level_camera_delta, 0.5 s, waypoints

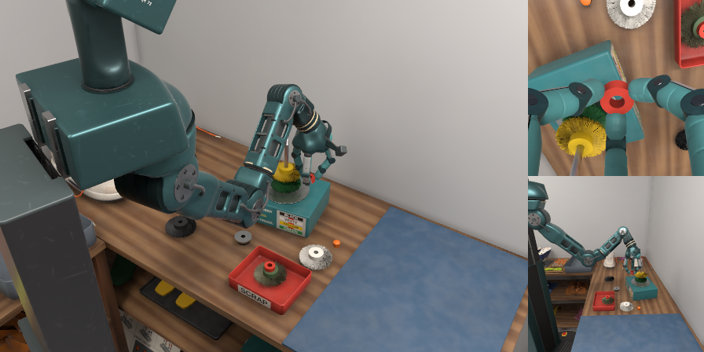R 119 822 1101, 1 100 0, -97 1 -24, 23, tips 0 -20 152, 18 10 152, -16 9 152. Base. Camera 1839, 0 60 80, 100 0 0

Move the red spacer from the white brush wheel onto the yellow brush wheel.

R472422570500488501485t500504498i494496497m506496497 B500500500
